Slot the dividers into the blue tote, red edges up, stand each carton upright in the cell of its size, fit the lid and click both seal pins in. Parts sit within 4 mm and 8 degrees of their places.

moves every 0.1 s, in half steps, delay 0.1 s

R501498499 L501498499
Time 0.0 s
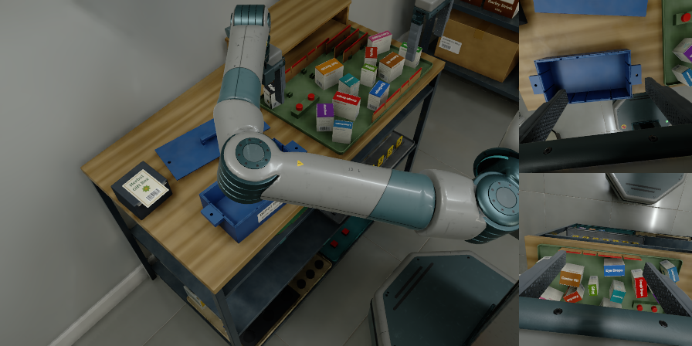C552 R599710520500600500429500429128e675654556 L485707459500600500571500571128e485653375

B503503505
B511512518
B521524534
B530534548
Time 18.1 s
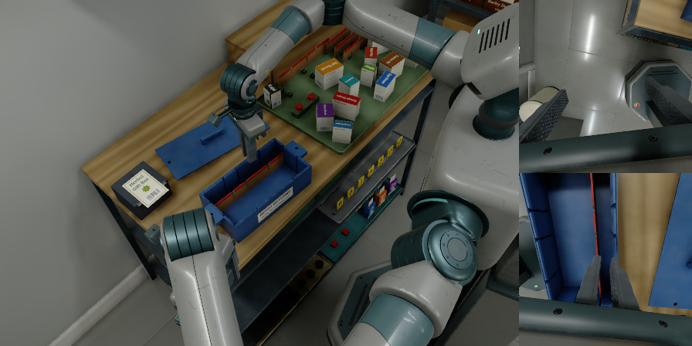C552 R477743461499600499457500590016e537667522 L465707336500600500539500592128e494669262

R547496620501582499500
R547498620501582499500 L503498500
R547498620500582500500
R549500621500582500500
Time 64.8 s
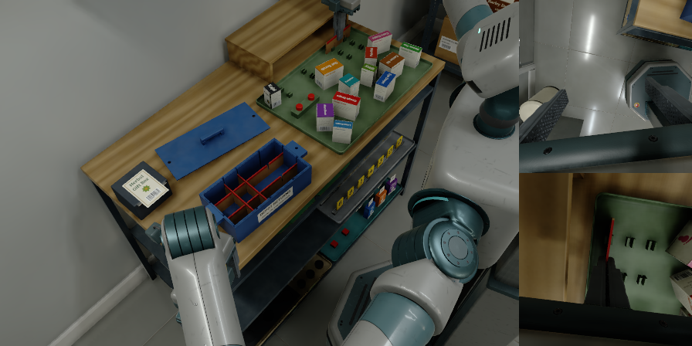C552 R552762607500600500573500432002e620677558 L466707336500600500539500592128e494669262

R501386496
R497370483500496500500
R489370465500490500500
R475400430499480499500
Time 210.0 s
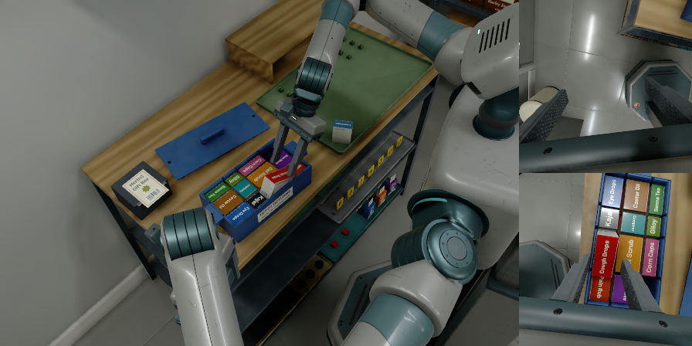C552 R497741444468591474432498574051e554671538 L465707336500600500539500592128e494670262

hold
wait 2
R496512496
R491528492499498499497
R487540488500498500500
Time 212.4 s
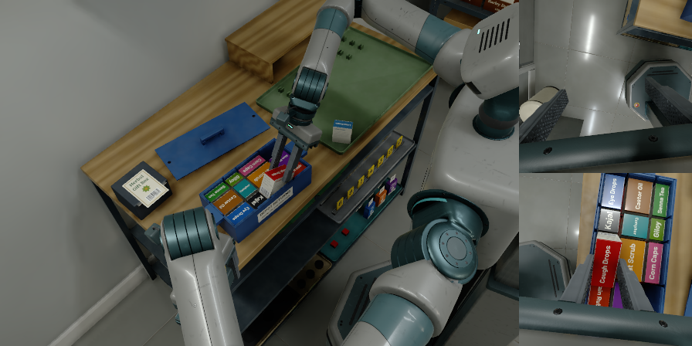C552 R495745442470592476432497573038e550673535 L466707336500600500539500592128e494670262

R497468494515500481500e459446459
R497470494516500480500e454446449
R497470494516500480500
R497470494516500480500
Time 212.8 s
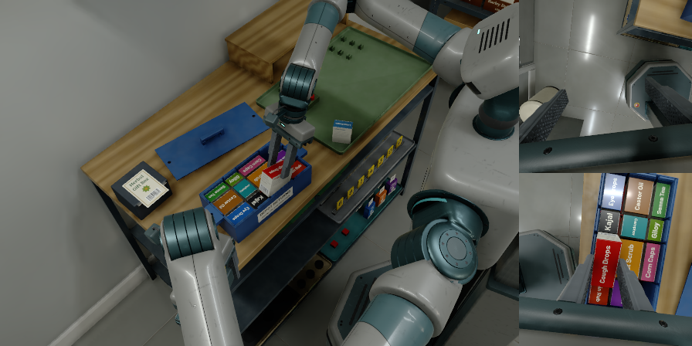C552 R494740441481597484432498573038e543664528 L465707336500600500539500592128e494670262

R497470494516500480500
R497470494518500481500
R497470494518500481500
R496472496516500482500
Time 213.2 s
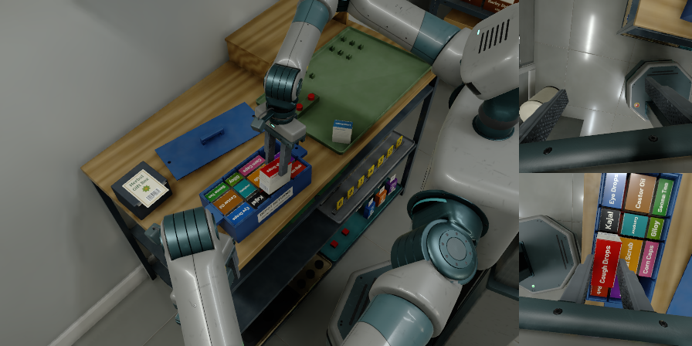C552 R493736440492599493432499573038e537658519 L465707336500600500539500592128e494670262

R497476497513500482500
R499486499
R500496500505500494500
hold
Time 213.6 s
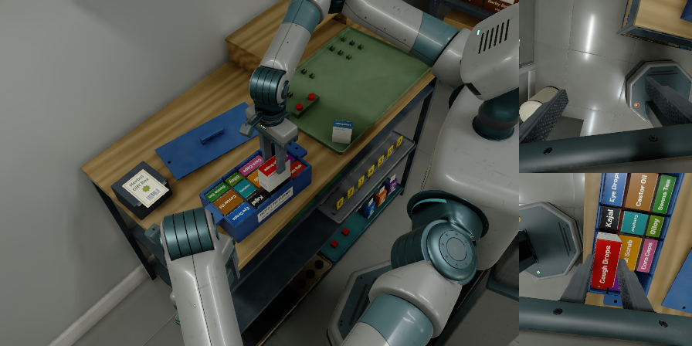C552 R492733439500600499432500573038e533655514 L465707336500600500539500592128e493670262

hold
hold
hold
R504508498
R506520500
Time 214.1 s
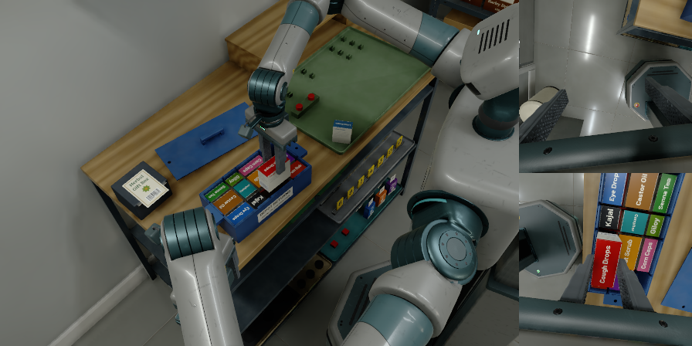C552 R492734439500600500432500573038e533655513 L465707336500600500539500592128e494670262

R506534500
R504542501
R504540501
R503534500
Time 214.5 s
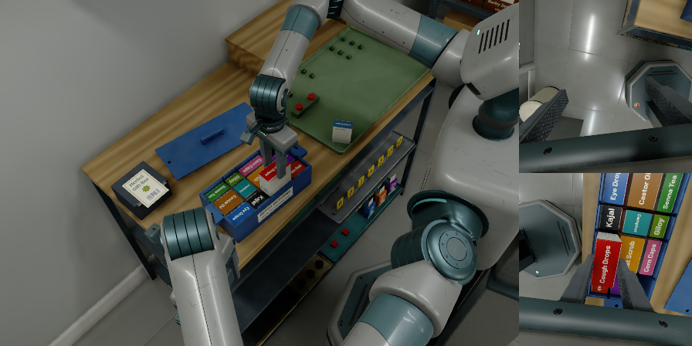C552 R492740439500600500432500573038e532659513 L465707336500600500539500592128e494670262

R503526500
R503524500
R503538500
R504552501
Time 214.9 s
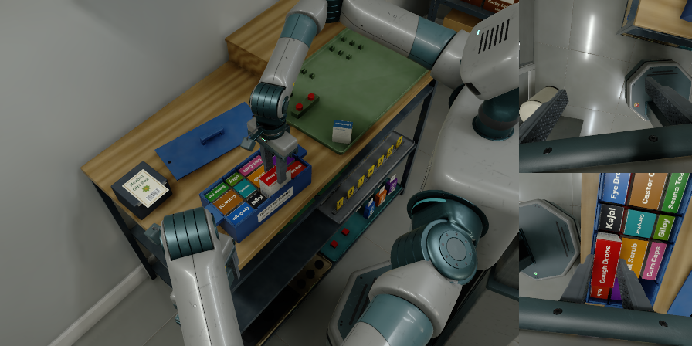C552 R492745439500600500432500573038e531662513 L465707336500600500539500592128e494670262

R504546501
hold
hold
hold
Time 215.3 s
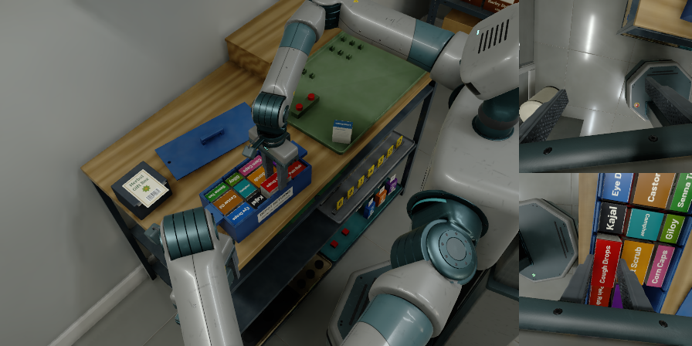C552 R492751439500600500432500573038e531666514 L465707336500600500539500592128e494670262

hold
R503498500500500500508
hold
hold
hold
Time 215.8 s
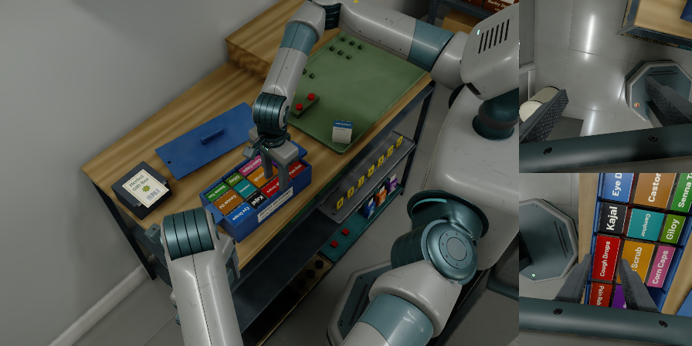C552 R493751439500600500432500573046e531666513 L465707336500600500539500592128e494670262

R501494501
R506474505
R516452515500496500500e518468516
R541450541500488500500e540466542
R569462569499478499523e565474571
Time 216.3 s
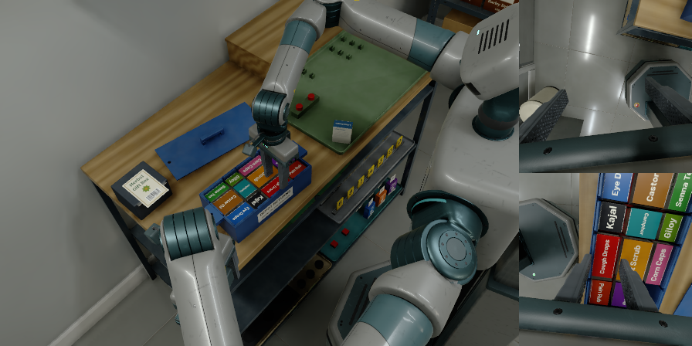C552 R493747440500600500431500572046e533662516 L465707336500600500539500592128e494670262

R590480591499472499500
R600490601499468499500
R603496604500468500500
R603498604500468500500
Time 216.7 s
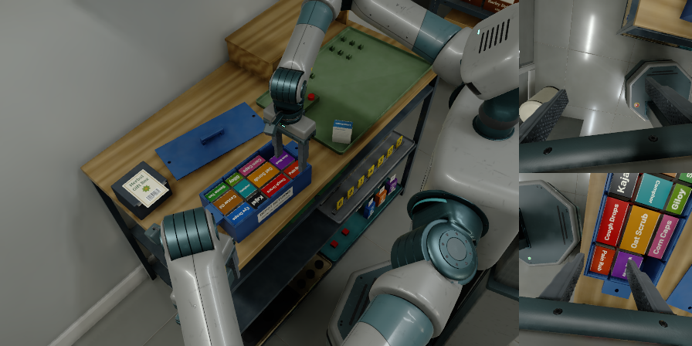C552 R507743454500600499421500561069e548661531 L466707336500600500539500592128e494670262

R604498602501468499500e622504589
R604498602501468499500e631506583
R604498602501468499500e637506575
R604500602501468499500e647514571
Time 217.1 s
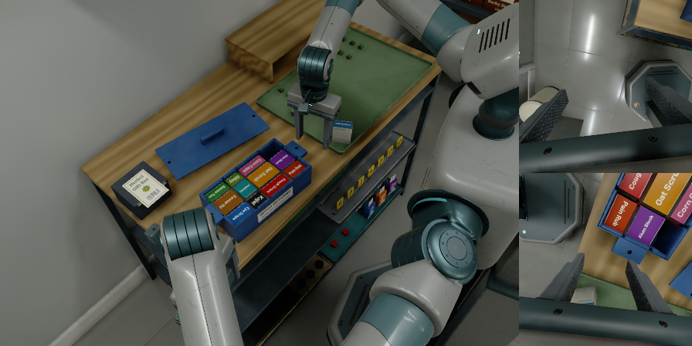C552 R523743471499600500411499546069e569662545 L465707336500600500539500592128e494670262

R603508604501468499500e652520562
R597516598501470499500e651530552
R577532576501476499500e620532538
R553544549500484497500
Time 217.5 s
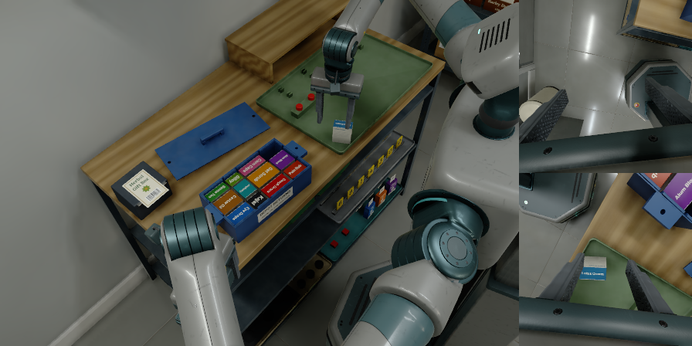C552 R539745487499600500404499530069e593666555 L466707336500600500539500592128e494670262

R529538524
R513524509
hold
hold
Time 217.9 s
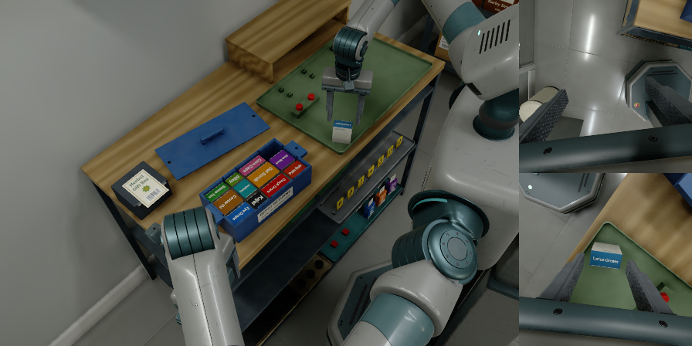C552 R543750492500600499403501524069e598670556 L465707336500600500539500592128e493670262

hold
R500510500501500501497
R500520500
R501528499500500503497
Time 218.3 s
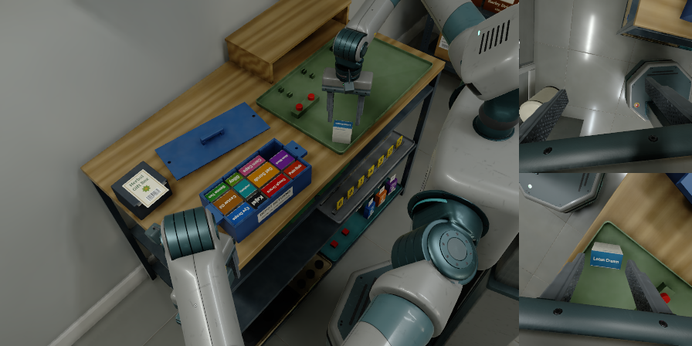C552 R543751492500600500403500525066e597671556 L466707336500600500539500592128e493670262

R501528499
R503520500500500500497
R503510500500500500500
R503504500500500500497
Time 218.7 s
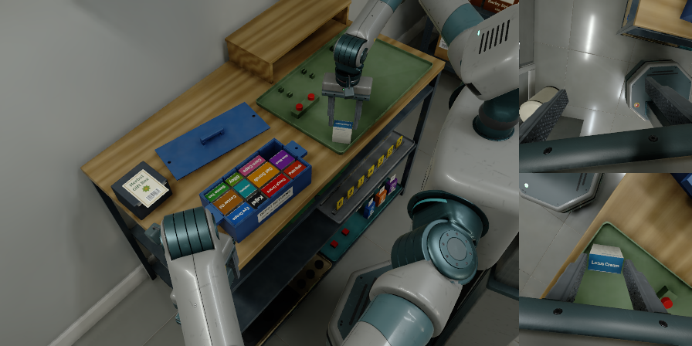C552 R543755492500600500403500525060e597673556 L466707336500600500539500592128e493670262

hold
R501498501500500500497
hold
R501498501500500500497
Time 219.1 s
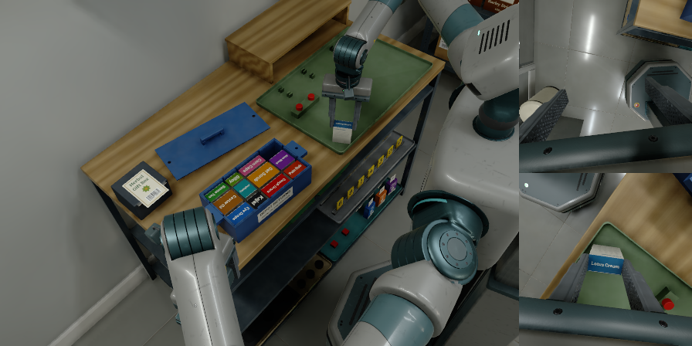C552 R543756492500600500403500525055e597673556 L466707336500600500539500592128e494670262

hold
hold
R501494499
R501470499
R501440499
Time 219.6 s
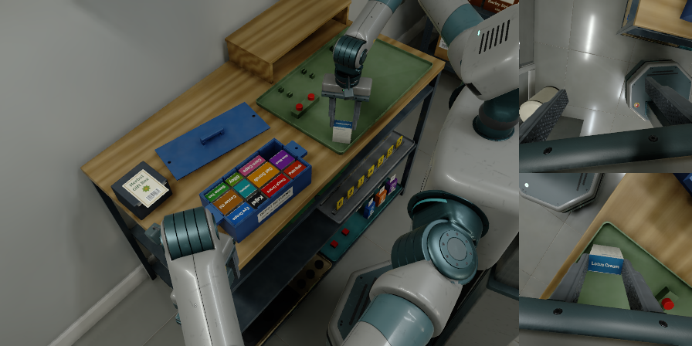C552 R543755492500600500403500525054e597673556 L466707336500600500539500592128e494670262

R501406499e513442498
R497382497500498500500
R478382491500488500500
R457396482500476500500
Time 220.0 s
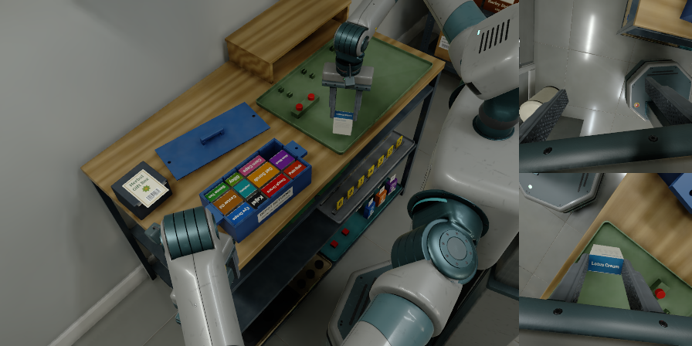C552 R543741492500600500403500524054e598663555 L466707336500600500539500592128e494670262

R434432471500464500500
R419462466500456500500
R412486462500452500500e403484470
R411496461500452500500e402490467
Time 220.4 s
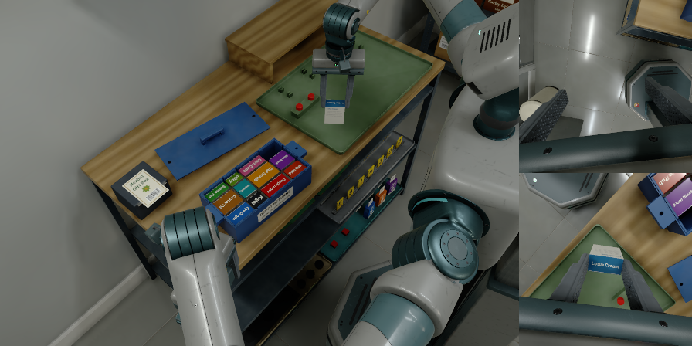C552 R532730487500600500400500505054e585658551 L465707336500600500539500592128e494670262

R411498461499452501500
R411498461499452501500
R409498462499452501500
R409500462499450501500
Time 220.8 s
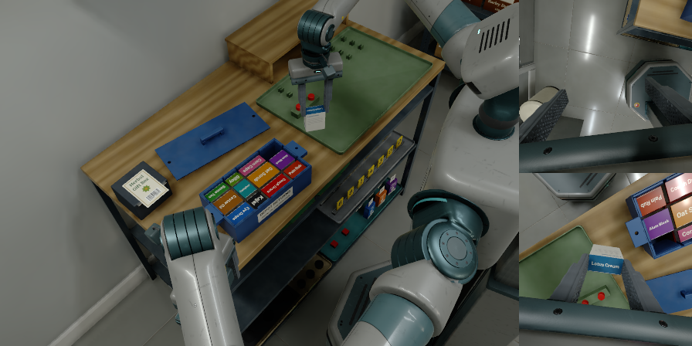C552 R517730481500600500403500478054e570657545 L465707336500600500539500592128e494670262

R409500462499450501500
R409498462500450503500e419504452
R409498462500452503500e420504448
R414500464501454501500e424508449
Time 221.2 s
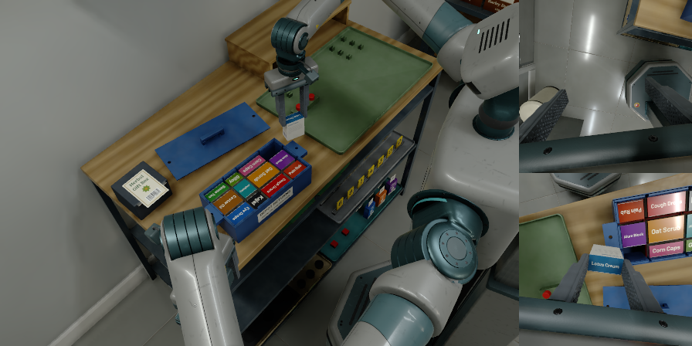C552 R502730475501600499413500452054e557658537 L465707336500600500539500592128e494670262

R427510470501460501500e436512454
R442516477500468503500
R466520487
R484516494499490501500
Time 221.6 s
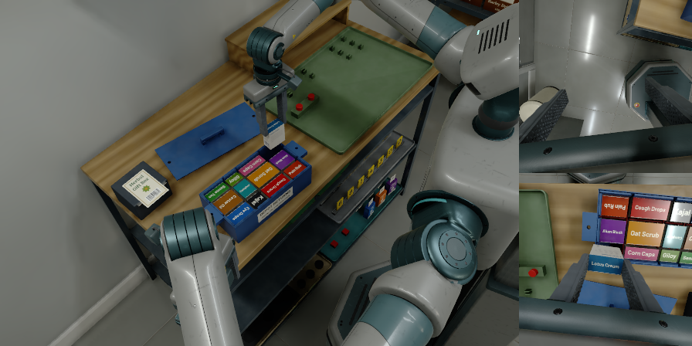C552 R490732470500600500425500434054e548660531 L465707336500600500539500592128e494670262

hold
hold
hold
R503498500
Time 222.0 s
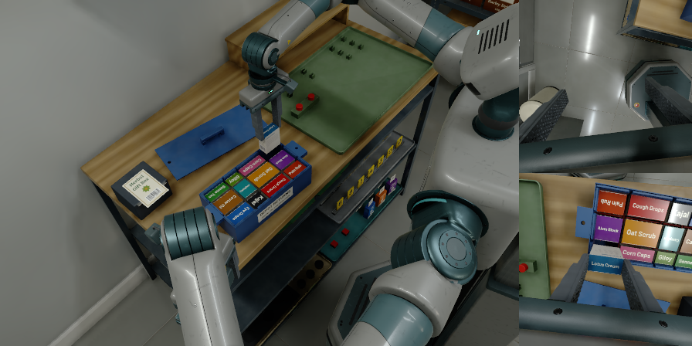C552 R489733469500600499427500432054e548661531 L465707336500600500539500592128e494670262

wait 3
R504508501
R504518501
R506534503
R503542503
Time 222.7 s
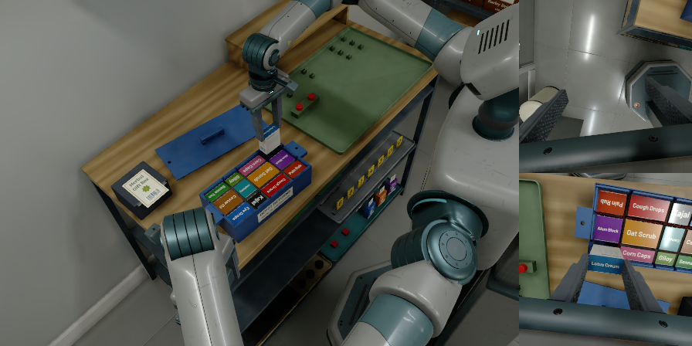C552 R489735469500600499427500432054e548663531 L465707336500600500539500592128e494670262

R504542501
R503534500
R503524500
R503524500
